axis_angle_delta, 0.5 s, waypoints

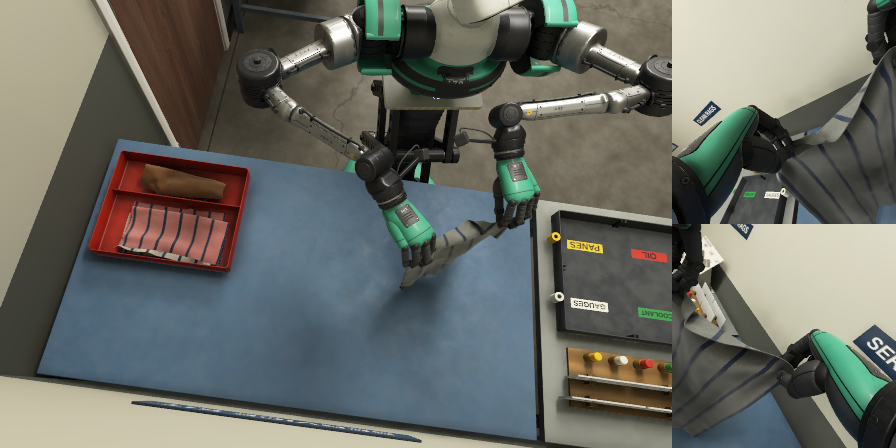R 555 -144 1186, 36 22 -91, 78 47 42, 0, tips 14 44 121, 21 54 125, 4 56 124, -12 51 122, -28 54 109. L 483 47 1188, 42 7 -91, -89 -16 -42, 0, tips 18 -45 122, 22 -57 124, 4 -57 124, -13 -52 122, -28 -54 109. Base. Camera 824 -394 2083, -35 8 -93, 5 100 7

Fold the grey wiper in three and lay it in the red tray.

right position: 2.2 3.9 4.0; rotation: 0.05 -0.07 1.00 6.3; thumb: 0.3 1.1 -0.5; index: -0.1 -0.9 -0.4; middle: 0.0 -0.2 -0.1; ring: 0.0 0.1 0.0; little: 0.0 0.0 0.0
left position: -0.9 3.0 4.0; rotation: -0.01 -0.05 1.00 7.2; thumb: 0.1 -2.2 -1.1; index: -0.2 1.5 -0.6; middle: 0.0 0.7 -0.3; ring: 0.0 0.0 0.0; little: 0.0 0.0 0.0
base: 0.0 0.0 0.0
